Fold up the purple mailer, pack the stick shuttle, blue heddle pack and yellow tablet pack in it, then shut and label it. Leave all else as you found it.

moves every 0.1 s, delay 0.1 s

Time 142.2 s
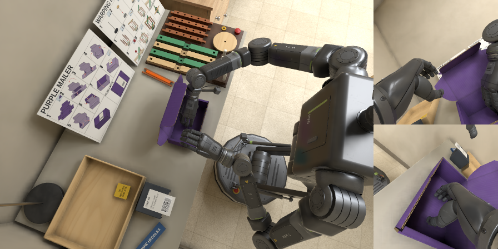C571 R507745341500600500473500404061t514509624i521586625m504585626r487586621l473587610e580693398 L500703298428560535554580473052t515486624i521420626m504420625r488419622l472417609e575720204

R512463508500503500500 L480502450493500486500e481452447
R520464517500510500500 L480502449493500486500e485446449
R525465525500516500500 L484501460494499489500e490453462
R527466529499518500500l499503499 L493500480497499494500e495474481
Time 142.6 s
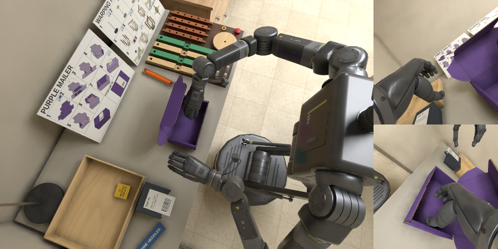C571 R514729348500600501460501408062t515509624i521586625m504586625r487586621l474585610e588687410 L492705277441576528568565467054t515488624i521419625m504419625r488418622l472417609e568698184

R523473524497517499500t500505500i500495500m500495500r500495500l499501499 L500500496e499494495
R514485513493515498500t500511500i500489500m500489500r500489500l499495499 L501500501
R505494504490514497500t500512500i500488500m500488500r500488500l499495499
R502498501489514496500t500511500i500488500m500488500r500488500l499495498
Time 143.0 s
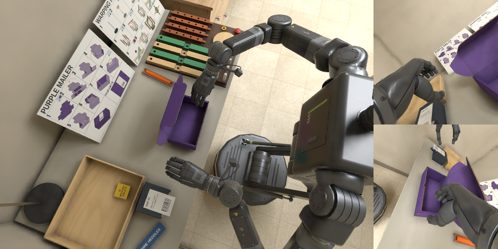C571 R521722354501600492440494420043t515518624i521576625m504576625r487576621l473580610e598685418 L492705276442577528569564467054t515488624i521419625m504419625r488418622l472417609e568697182

R502497502489515497500t500509500i500495500m500495500r500495500l499493499
R503497504489515497500t500503500i500495500m500495500r500495500l500491500
R503497505489514497500t500503500l500495500
R502496505489514498500t500502499l500497500
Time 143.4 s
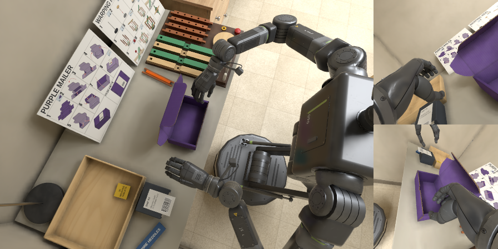C571 R522720354503597475423486437028t515525624i521568625m504568626r487569621l473571609e605686420 L492705276442577528569564467054t515488624i521419625m504419625r488418622l472417609e568697183

R502496506489515498500t500501500
R502496507490514497500t500501500
R501495507490514497500
R501495508489515497500
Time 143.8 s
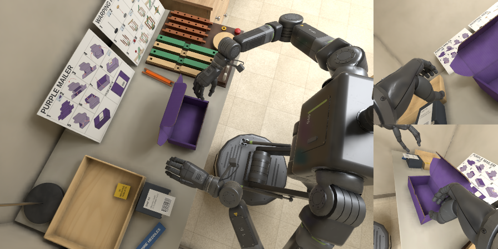C571 R522718357499592460411481458026t515526624i521567625m504568625r487568621l472570609e613687422 L492705276442577528569564467054t515488624i521419625m504419625r488418622l472417609e568697183

R502495509489515497500
R502495510489514497500
R501495511489514498500
R501495511489514498500
